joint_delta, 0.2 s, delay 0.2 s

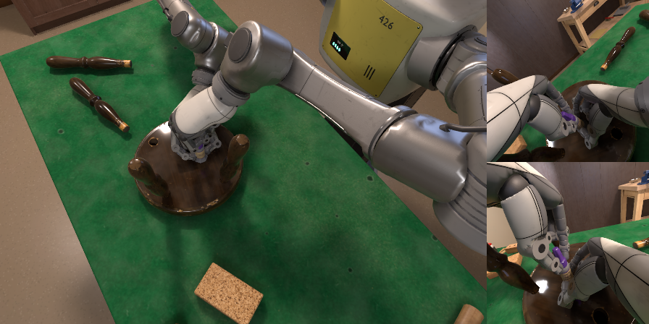R joints 69 54 -59 123 -139 58 -59, 571 16 40, 13 76 -64, 99 -17 0, 7, tips 17 35 121, 19 68 124, 7 48 68, -11 46 60. L joints 108 51 -92 129 66 -71 98, 571 12 94, 0 0 -100, -99 17 0, 5, tips 16 -36 134, 18 -65 136, 7 -49 67, -12 -47 60. Torso joints 579. Camera 698 327 640, -29 -37 -88, -83 56 4

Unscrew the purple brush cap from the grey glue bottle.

R492495495496488498501493t503532486i506468479m500500500r500500500 L500500500498502501498495t505461480i507539477m500501501r500500500 T499
